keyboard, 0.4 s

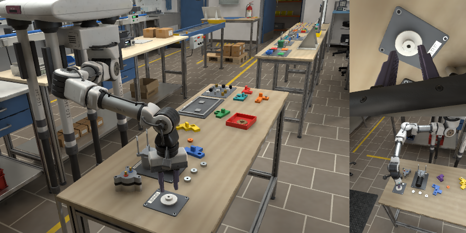R -39 563 785, -1 100 0, -97 -1 -23, 33. Base. Camera 628, -1 39 92, 100 4 0

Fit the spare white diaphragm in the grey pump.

> a1 f31 w2 x15
